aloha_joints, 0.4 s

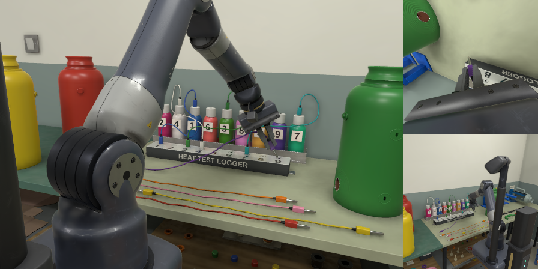R joints 13 42 76 -28 43 -18, 616 -200 122, 29 -40 -87, -32 82 -48, 12. Torso joints 432. Base. Camera -308 -289 375, 92 31 -25, 32 -95 2
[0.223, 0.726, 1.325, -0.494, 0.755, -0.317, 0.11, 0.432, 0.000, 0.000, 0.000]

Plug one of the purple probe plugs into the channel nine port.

[0.286, 0.788, 1.220, -0.233, 0.624, -0.151, 0.00, 0.432, 0.000, 0.000, 0.000]
